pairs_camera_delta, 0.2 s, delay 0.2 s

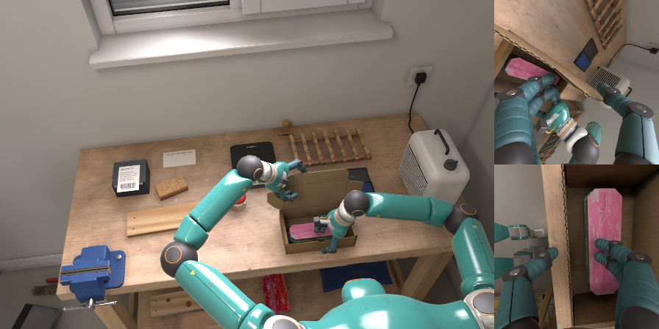R 243 243 1430, -28 57 77, -12 -82 56, 55, tips 0 -37 146, 12 35 147, -12 35 146. L 155 55 1367, 63 19 76, 43 -89 -14, 62, tips 0 40 145, 12 -39 147, -12 -39 147. Base. Camera 2194, -4 -64 -77

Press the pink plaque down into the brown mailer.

R: position x=+1 y=+6 z=+6 rotation rx=-1.4 ry=+0.3 rz=-0.2 grip=+1 thumb thumb_x=+0 thumb_y=+0 thumb_z=+0 index index_x=+0 index_y=+0 index_z=+0 middle middle_x=+0 middle_y=+2 middle_z=+2 | L: position x=+4 y=+5 z=+0 rotation rx=+9.4 ry=+3.1 rz=+9.8 grip=+1 thumb thumb_x=+0 thumb_y=+0 thumb_z=+0 index index_x=+0 index_y=-1 index_z=+0 middle middle_x=+0 middle_y=+0 middle_z=+0
